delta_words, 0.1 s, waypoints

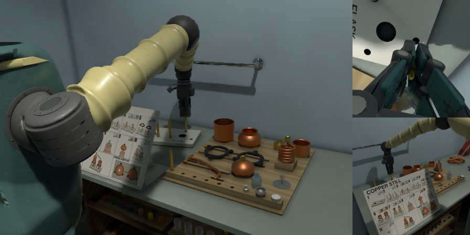R 15 515 1470, -1 100 -2, 31 2 95, 3. Camera 1397, -2 34 94, 100 6 0

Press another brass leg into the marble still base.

R left 1 down 6 away 7 tipaway 1 tipright 1 close 3
